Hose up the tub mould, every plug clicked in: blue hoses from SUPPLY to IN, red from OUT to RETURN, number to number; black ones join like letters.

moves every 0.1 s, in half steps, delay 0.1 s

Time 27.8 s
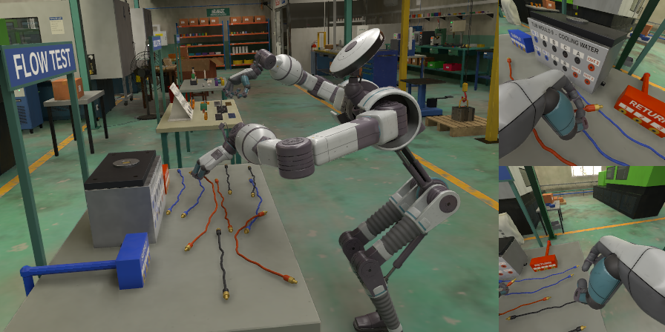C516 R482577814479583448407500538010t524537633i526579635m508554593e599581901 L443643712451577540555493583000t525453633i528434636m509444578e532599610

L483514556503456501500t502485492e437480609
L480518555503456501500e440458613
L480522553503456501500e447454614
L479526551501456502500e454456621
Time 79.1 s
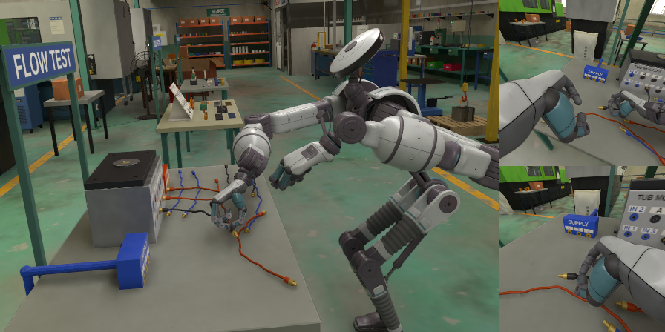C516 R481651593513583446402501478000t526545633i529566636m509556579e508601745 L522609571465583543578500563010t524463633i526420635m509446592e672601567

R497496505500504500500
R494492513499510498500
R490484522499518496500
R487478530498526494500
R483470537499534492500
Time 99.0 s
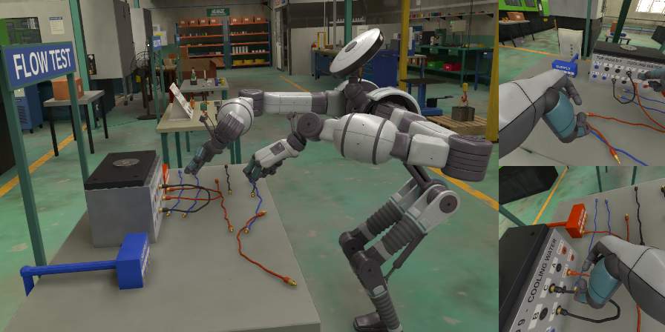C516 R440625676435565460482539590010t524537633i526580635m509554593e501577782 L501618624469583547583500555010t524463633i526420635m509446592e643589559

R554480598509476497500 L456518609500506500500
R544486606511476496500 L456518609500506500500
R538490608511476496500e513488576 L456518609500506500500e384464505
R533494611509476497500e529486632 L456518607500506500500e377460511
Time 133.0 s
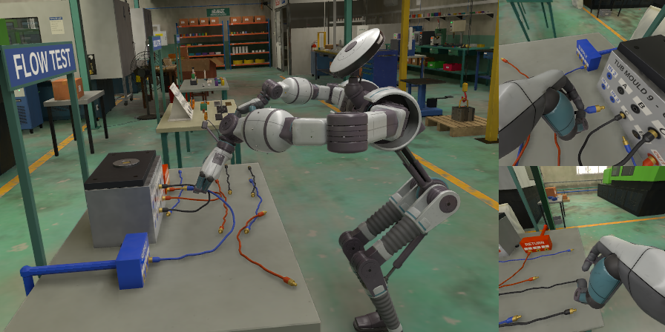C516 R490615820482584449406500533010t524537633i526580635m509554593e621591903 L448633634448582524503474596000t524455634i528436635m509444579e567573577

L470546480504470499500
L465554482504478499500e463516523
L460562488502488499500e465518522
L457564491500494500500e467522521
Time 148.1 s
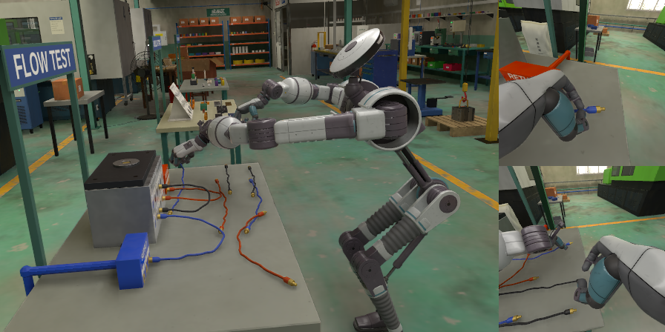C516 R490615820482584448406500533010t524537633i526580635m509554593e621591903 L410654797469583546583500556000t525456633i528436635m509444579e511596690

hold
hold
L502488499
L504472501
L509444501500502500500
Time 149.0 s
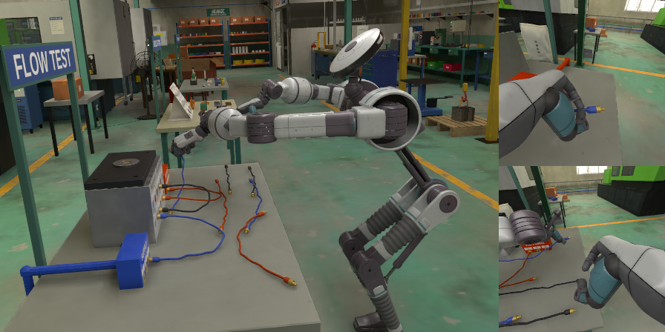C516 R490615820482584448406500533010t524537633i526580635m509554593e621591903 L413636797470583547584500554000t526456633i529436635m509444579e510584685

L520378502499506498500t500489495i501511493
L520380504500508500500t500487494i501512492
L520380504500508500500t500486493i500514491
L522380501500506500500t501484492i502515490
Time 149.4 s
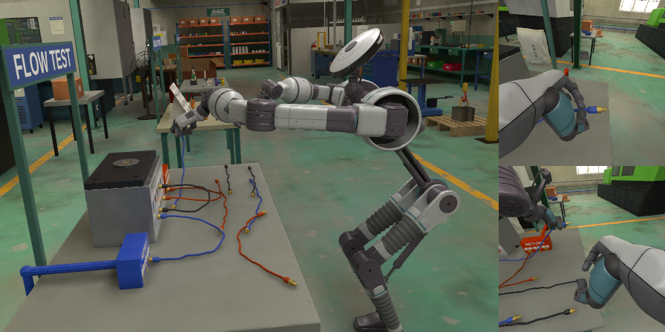C516 R490615820482584448406500533010t524537633i526580635m509554593e621591903 L417612798472583548587500550000t525456633i528436635m509444579e511572683

L521378499499506498500
L520380502499506498500t501484492i503516490
L520380502500506500500e519416500
L520380502500506500500e523412501
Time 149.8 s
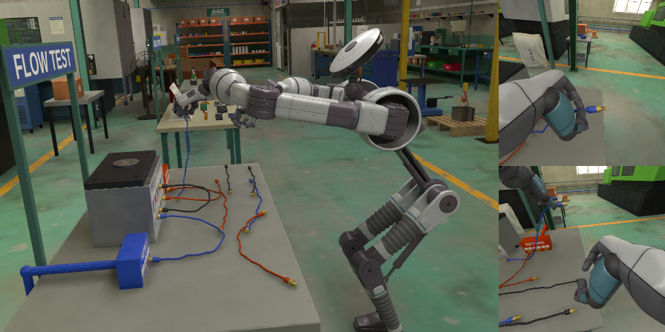C516 R490615820482584448406500533010t524537633i526580635m509554593e621591903 L421588798475583549589500546000t525455633i528436636m509444579e513558682

L519376500500508500500
L522380501499508498500t501483491e524428509
L520380502500506500500e531418511
L520378504500506500500e532424515
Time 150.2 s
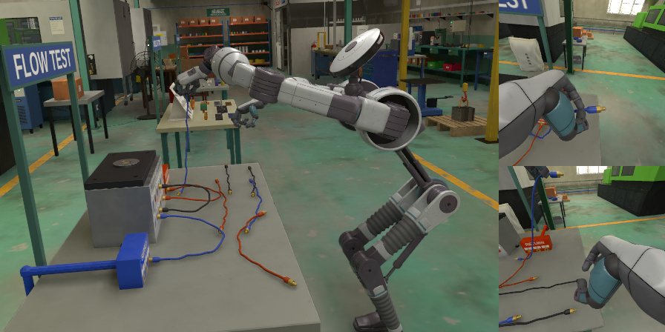C516 R490615820482584448406500533010t524537633i526580635m509554593e621591903 L425564798477583551591499542000t525455633i528436636m509444579e519542683

L522378501500506500500
L522380501500506500500
L520384497500506500500i503516489
L520402483500506500500
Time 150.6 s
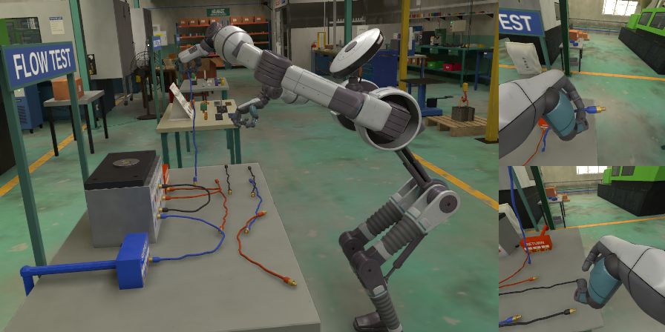C516 R490615820482584448406500533010t524537633i526580635m509554593e621591903 L429540798479583552592499538000t525455633i528436636m509444579e524531687

L520424464500504500500
L518452435i503516489e504488442
L519478411500502500500e496504413
L521498392
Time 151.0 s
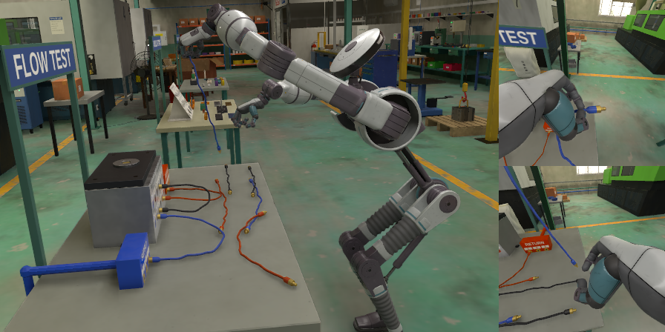C516 R490615820481584448406499533010t524537633i526580635m509554593e621591903 L433526790480583552593500536000t525455633i528436636m509444579e525527677

L520512384
L523514379
L523516379
L523516380
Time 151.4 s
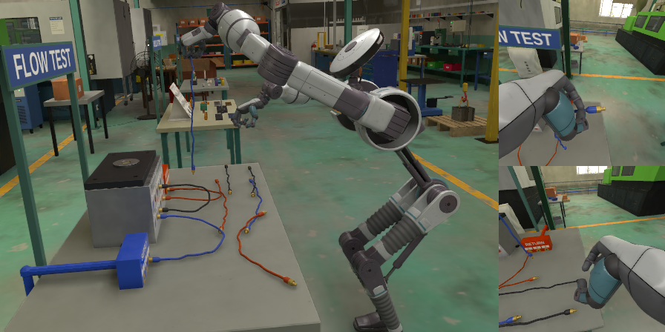C516 R490615820481584448406500533010t524537633i526580635m509554593e621591903 L437527767480583553593500535000t525455633i528436636m509444579e527531652

L522518381
L522518381499494498500
L523516380499488498500
L526514382499480498500
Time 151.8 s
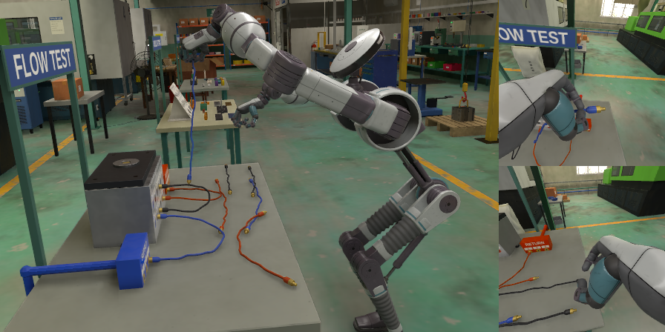C516 R490615820481584448406500533010t524537633i526580635m509554593e621591903 L441530743478582552593500538000t525455633i528436636m509444579e532535631

L526514382499476498500
L527514384497470499500
L524514382497466497500e549496431
L525514384497464499500e549494437
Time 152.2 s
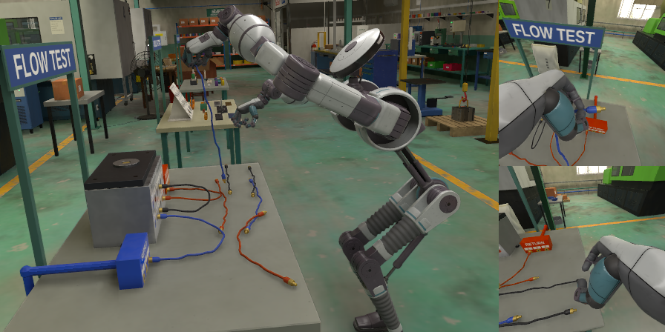C516 R490615820481584448406499533010t524537633i526580635m509554593e621591903 L446533719470582548584500554000t525455633i528436636m509444579e541537615

L525514384499464498500e547500440
L525516384499464498500e546504442
L524514382499464498500
L524514382497466499500
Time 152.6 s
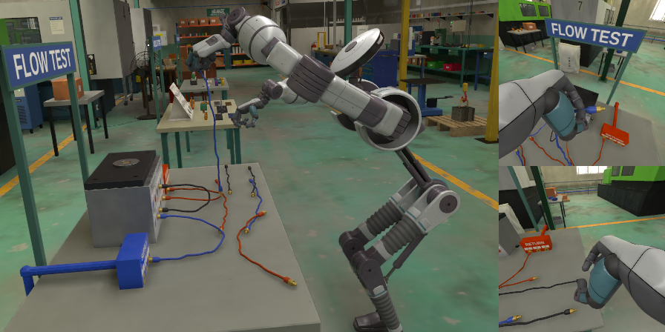C516 R490615820481584448406499533010t524537633i526580635m509554593e621591903 L451536696459582540569499572000t525455633i528436636m509444579e550537603

L525516384497466499500
L523516385497464499500
L523516387499464498500
L522520387499466498500e542510461
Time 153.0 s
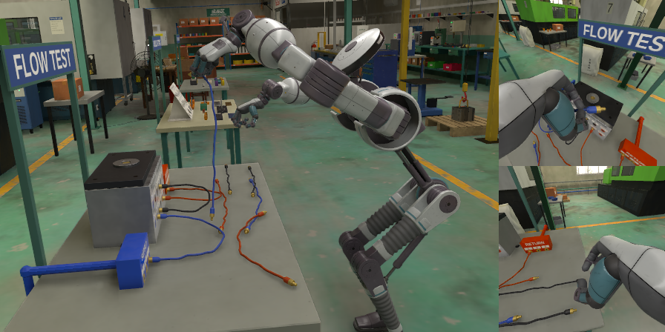C516 R490615820481584448406500533010t524537633i526580635m509554593e621591903 L455539672451582529550500587000t525455633i528436636m509444579e558541593

L518522395499470498500
L511516431499480498500
hold
L498502501497498499500
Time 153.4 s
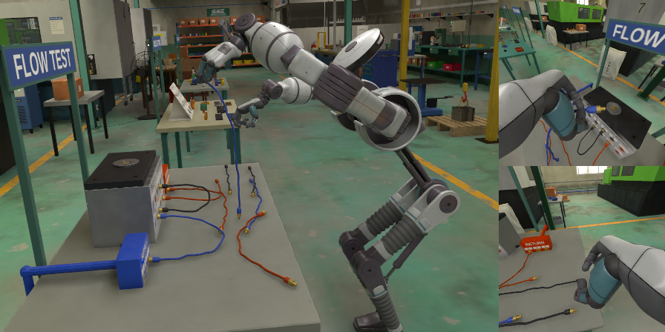C516 R490615820481584448406499533010t524537633i526580635m509554593e621591903 L458542654447582521535499594000t525455633i528436636m509444579e564543588

Lt501487494i503513492
Lt500491496i502509494m500499499
Lt500492496i502508495
hold
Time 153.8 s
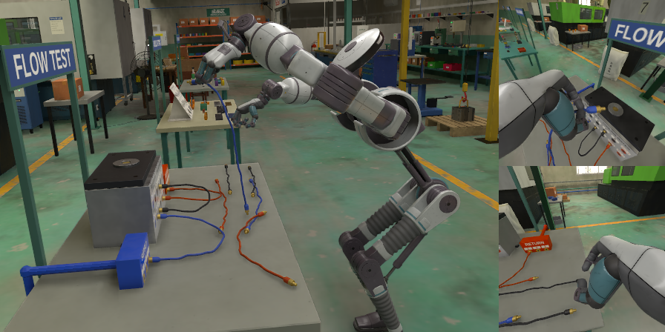C516 R490615820482584448406500533010t524537633i526580635m509554593e621591903 L458542654448583520534499594000t525455634i528436636m509444578e564542588

L499500498
Lm500501501
hold
hold
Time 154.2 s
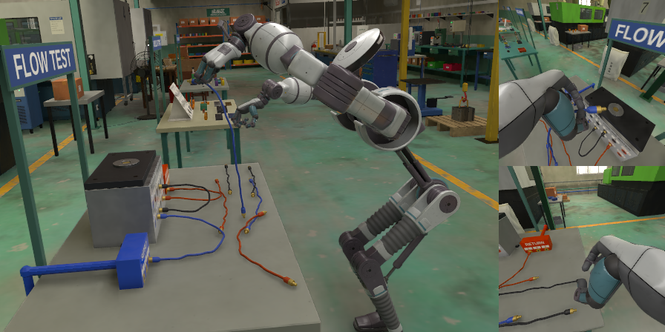C516 R490615820482584448406500533010t524537633i526580635m509554593e621591903 L458542654448583520534499594000t525456634i529436636m509444578e564542588

hold
L504522463500492500500
L505548427502484499500
L503572402504482499500t500491496i501509494
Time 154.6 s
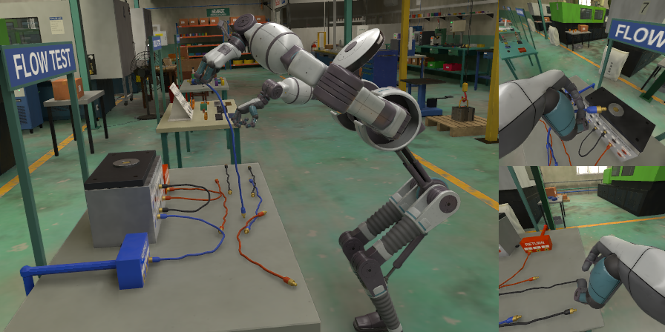C516 R490615820481584448406500533010t524537633i526580635m509554593e621591903 L458545650447583518531500595000t525456634i529436636m509444579e566546585

L500578405504486501500e541546457
L498584412503486501500e541546459
L498584417503488501500e542548461
L496584417502488499500e539550464
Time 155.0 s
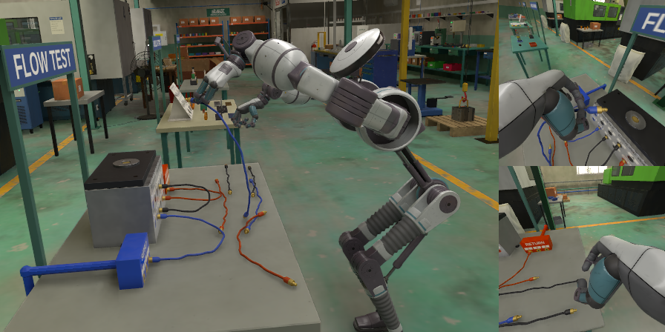C516 R490615820481584448406499533010t524537633i526580635m509554593e621591903 L458561631445582514521497598000t526456634i531436636m509444579e574555576

L497586415502488499500e538546468
L497586415503486501500e540544470
L497584415503486501500
L497584415503488501500
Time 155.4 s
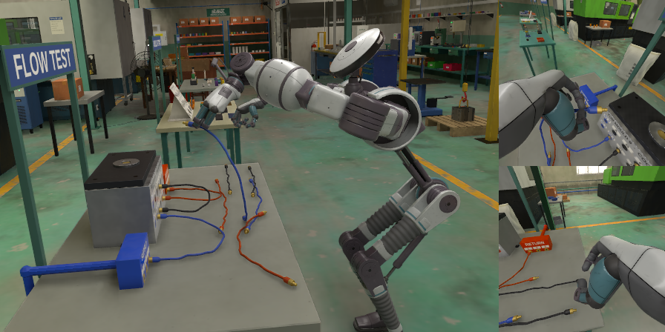C516 R490615820482584448406500533010t524537633i526580635m509554593e621591903 L457578614444582511513495599000t526456634i531436636m509444579e582565570

L497582415503488501500
L497584415503488501500
L497584415503488501500
L497584415503486501500e531528485
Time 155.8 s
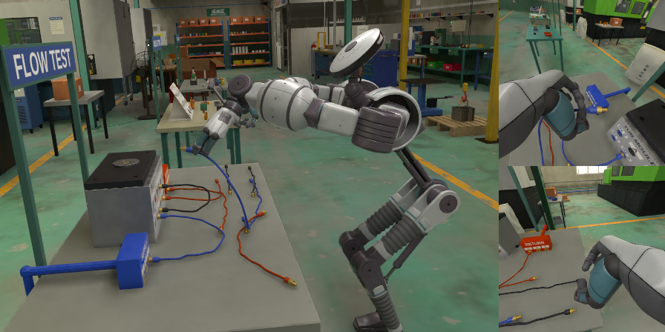C516 R490615820481584448406499533010t524537633i526580635m509554593e621591903 L456595597443582508505494600000t526456634i531436636m509444579e589573566

L497584415503486501500e526522489
L497584415503486501500t499489495i499511493
L497586415503488501500t500487494i500512492
L495582415503488501500t500486493i500514491
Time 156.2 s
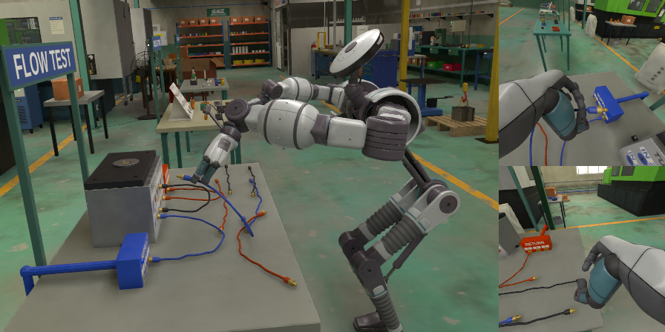C516 R490615820481584448406499533010t524537633i526580635m509554593e621592903 L455612579442581504495492600000t526456634i530436636m509444579e594578564

L495584415503488501500t501485492i503515490
L493584416503488501500t502483491i504516489
L491584415503486501500
L486584418501486502500e492514503
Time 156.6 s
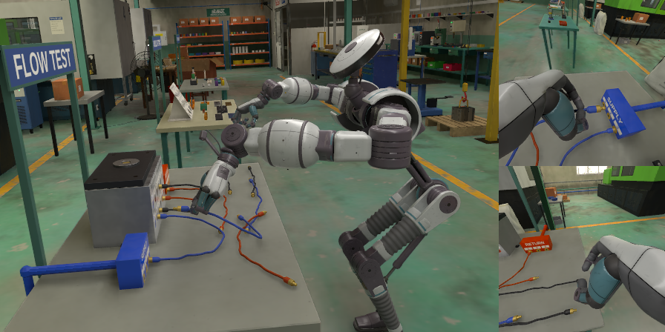C516 R490615820481584448406499533010t524537633i526580635m509554593e621591903 L454629562441581501488489599000t525455634i528436636m509444579e595583563

L481582424501488504500
L475582437501490504500
L469586451
L461582471500496500500
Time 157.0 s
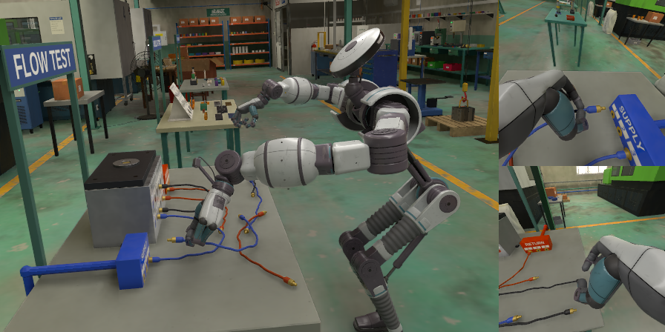C516 R490615820482584448406500533010t524537633i526580635m509554593e621591903 L451644548440580498481488597000t525455634i528436636m509444579e592585564

L457576485
L460562494e454512520
L466546499e461510517
L475526502
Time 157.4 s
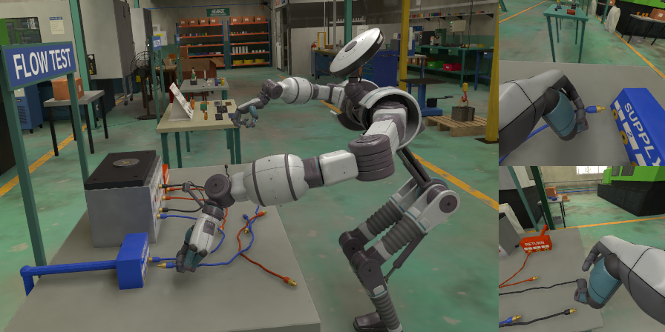C516 R490615820482584449406500533010t524537633i526580635m509554593e621591903 L443660543441580497479488597000t525455634i528436636m509444579e581590569

L485514501
Lt501487493i503513491m500500499
Lt500491495i502509494m500499499
L500500500t500492496i502508495
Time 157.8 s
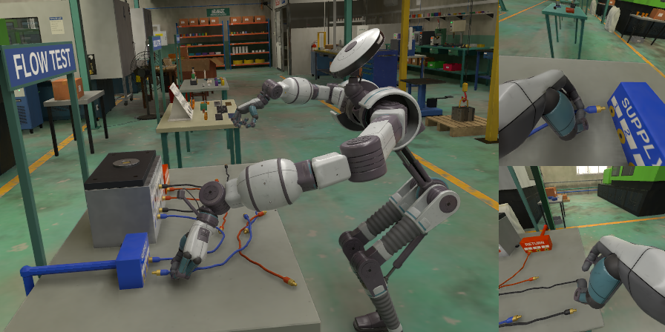C516 R490615820481584448406499533010t524537633i526580635m509554593e621591903 L440663543440580497479488597000t525455634i528436636m509444578e579591570

hold
hold
Li501509495m500501501
hold
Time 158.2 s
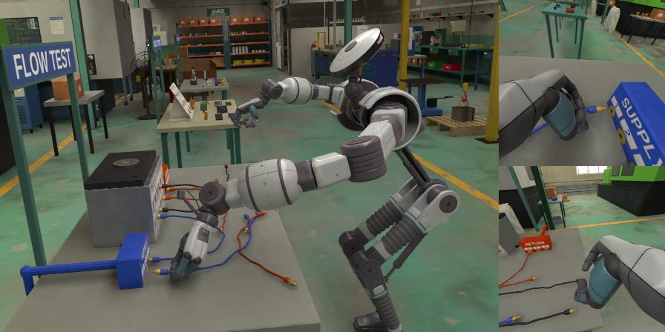C516 R490615820482584448406500533010t524537633i526580635m509554593e621591903 L440663543440580497479488597000t525455634i529436636m509444578e579591570

L499498503
hold
hold
hold
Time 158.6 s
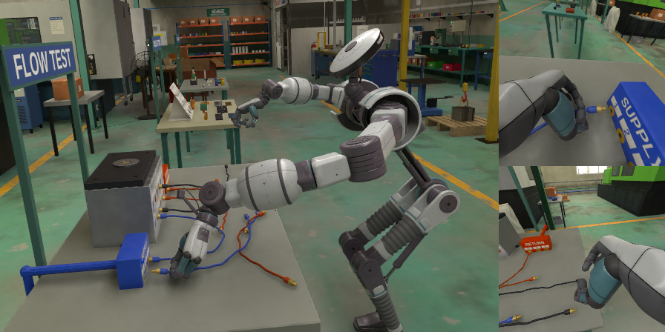C516 R490615820481584448406500533010t524537633i526580635m509554593e621591903 L440663544440580497479488597000t525455634i529436636m509445579e578591570

hold
L500500500501500497500
L498500501502498493500
L494502502502498487500
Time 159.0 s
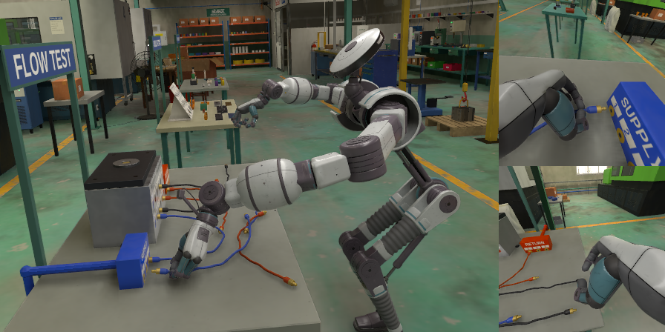C516 R490615820481584448406500533010t524537633i526580635m509554593e621591903 L440663544441581498479488597000t525455634i529436636m509444579e578591570

L492504501503498482500
L492504501504498480500
L494502500504496480500
L494502502503498482500
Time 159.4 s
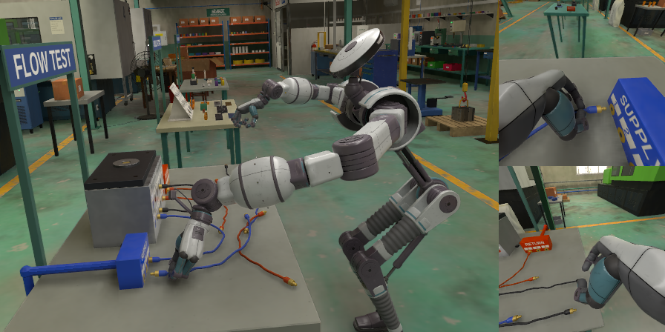C516 R490615820482584448406500533010t524537633i526580635m509554593e621591903 L439664544451587498476488596000t525455634i529436636m509444579e571590574

L496502499500498487500
hold
hold
hold
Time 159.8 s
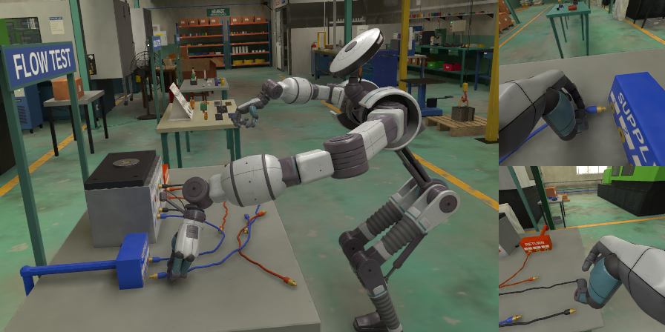C516 R490615820482584448406500533010t524537633i526580635m509554593e621591903 L438665544458591498474490596000t525455634i529436636m509444579e568590576

hold
hold
L494502500
L489502497501502502500
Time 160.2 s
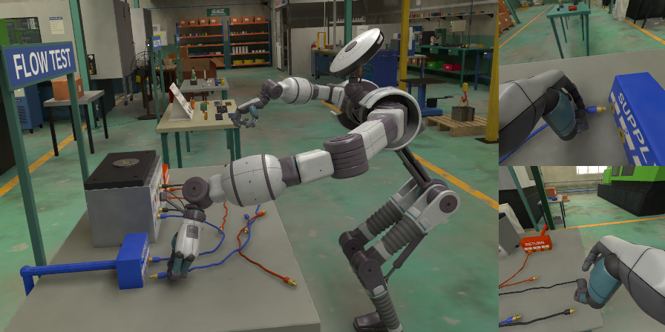C516 R490615820481584448406500533010t524537633i526580635m509554593e621591903 L438665544458591498474490596000t525455634i529436636m509444579e567590576

L484504497499502504500
L484502497499502504500
L485502499
L487500498
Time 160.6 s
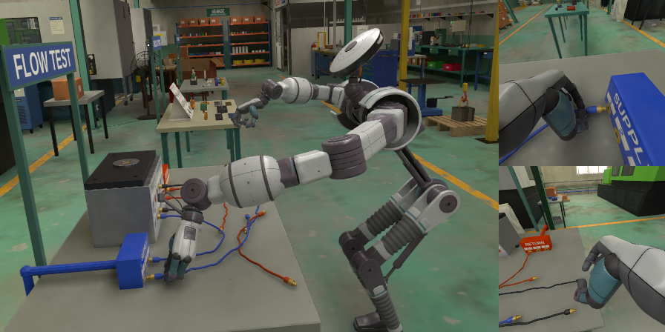C516 R490615820481584448406500533010t524537633i526580635m509554593e621591903 L435665543456590499475489596000t525455634i529436636m509444579e565591577

L489500499
L493500498
Lt500491496i501509494
L496500501t500489495i501511493
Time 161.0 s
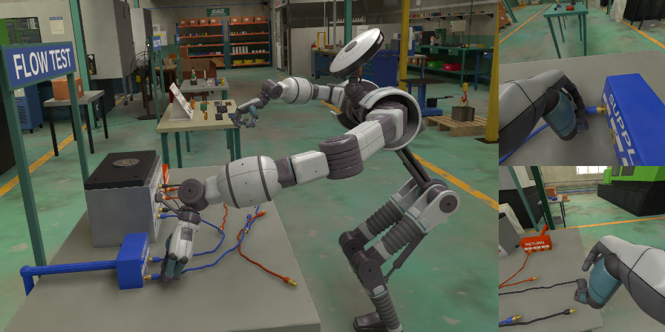C516 R490615820481584448406499533010t524537633i526580635m509554593e621591903 L434665543456590499475489596000t525455634i529436636m509444579e564591578

Lt500488494i500512492
Lt500486493i500514491
Lt501485492i502515490
Lt501483491i502516489
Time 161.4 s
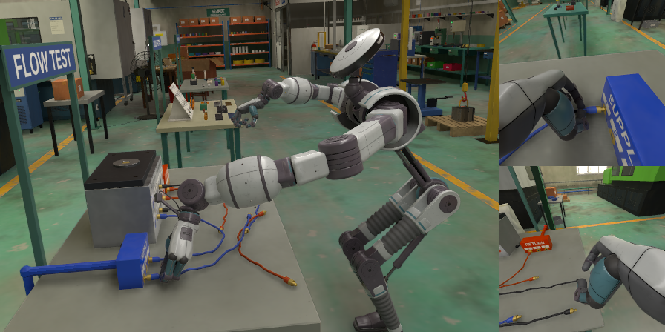C516 R490615820481584448406499533010t524537633i526580635m509554593e621591903 L434665543456590498475489596000t525455634i530436636m509444579e564591578

hold
hold
hold
L496504501
L494508502
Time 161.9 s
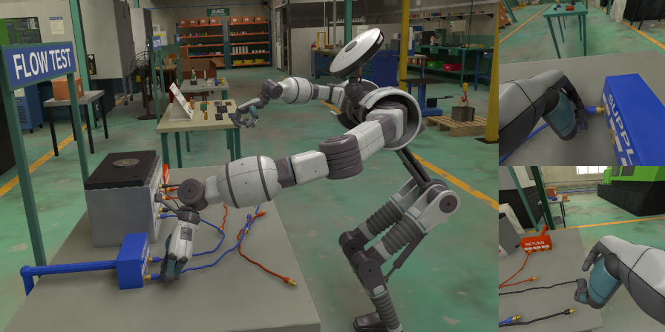C516 R490615820481584448406499533010t524537633i526580635m509554593e621591903 L433665543456590499475489596000t525455634i528436636m509445579e564591578

L490508501
L484506501
L477504501
L477502499
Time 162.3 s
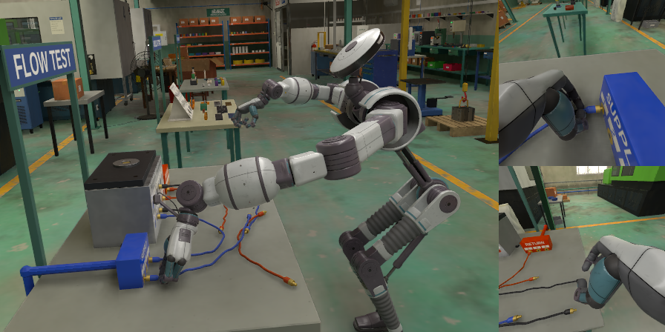C516 R490615820481584448406499533010t524537633i526580635m509554593e621591903 L432667543456590498475489596000t525455634i528436636m509444579e562592579

L475500500
L475500502
hold
hold
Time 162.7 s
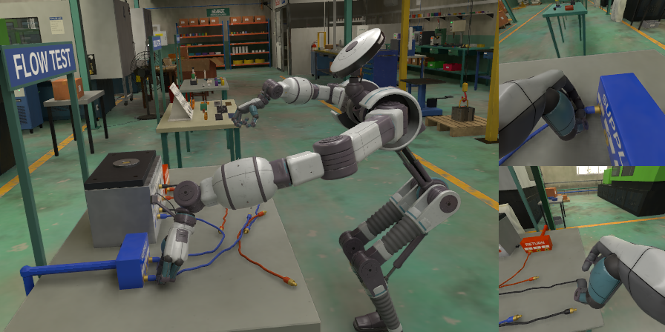C516 R490615820481584448406499533010t524537633i526580635m509554593e621591903 L431666543456590498475489596000t525455633i528436636m509444579e560592581

hold
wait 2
L488502502
L495502504
L501504504
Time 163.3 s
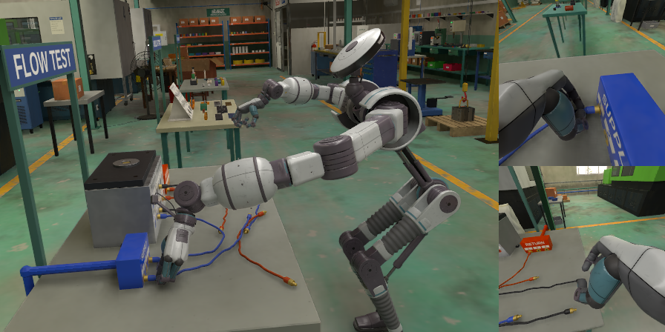C516 R490615820481584448406499533010t524537633i526580635m509554593e621591903 L431666543455589498475489596000t525455633i528436636m509444579e561592580

L503502503
L501502502
hold
L499502503
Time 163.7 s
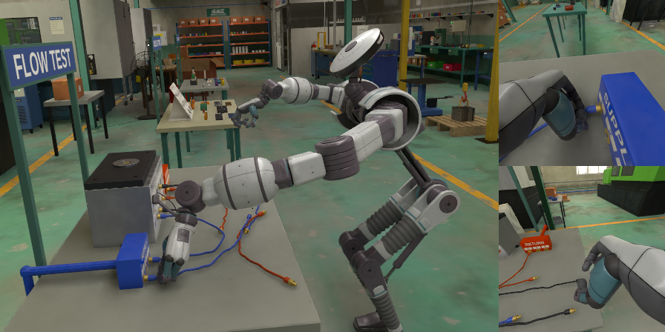C516 R490615820481584448406499533010t524537633i526580635m509554593e621591903 L431666543455589498475489596000t525455633i528436636m509445579e562592579

hold
hold
L498502501
Lt501489494i502509493m500500502
Lt500500498i500495498m500501509
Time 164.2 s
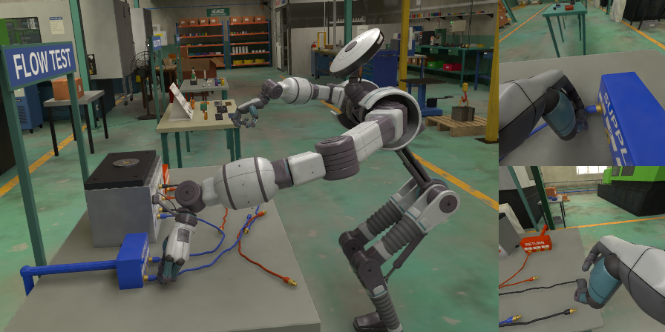C516 R490615820481584448406499533010t524537633i526580635m509554593e621591903 L431666543455590499475489596000t525455633i528436636m509445579e562592579

Lt499507500i498486500m500500509
L502494499t499509500i498485500m500501506
L510484499t500509501i498488501m500500503
L520468504500504500500t500504500i499495500m500500503
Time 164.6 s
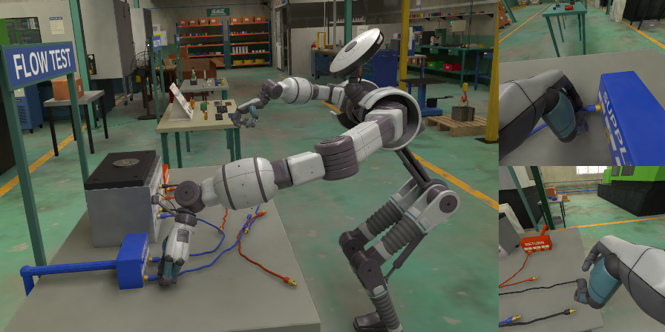C516 R490615820482584448406500533010t524537633i526580635m509554593e621591903 L431666543456590499475489596008t524461633i526422635m509445588e562592579

L531458511500510500500t500501500i500499500m500500505e543476471
L542450520499518503500t500499500i500502500e565472460
L551450527499526503500e582476454
L558450534499534503500i500501500e598478453
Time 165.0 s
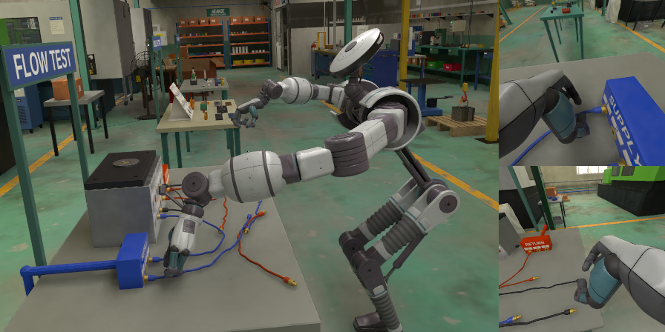C516 R490615820482584448406500533010t524537633i526580635m509554593e621591903 L438657546455589501483490598011t524463633i526420635m509446592e574587572

L559452539499540503500
L559454544499542503500
L558460546501542502500
L553466552501542502500
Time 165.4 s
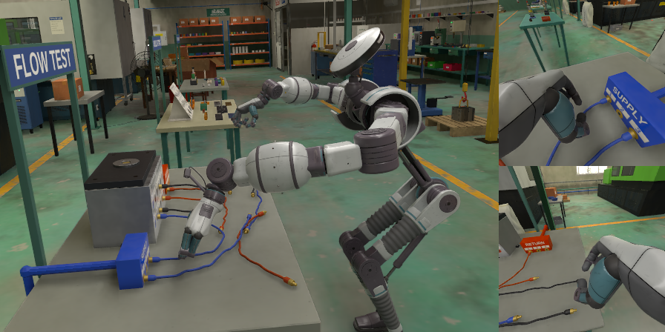C516 R490615820482584448406500533010t524537633i526580635m509554593e621590903 L450648554455589511510492599010t524463633i526420635m509446593e594584564

L552476556501542504500
L549488566501542504500
L546494569501544504500
L544498574501544504500
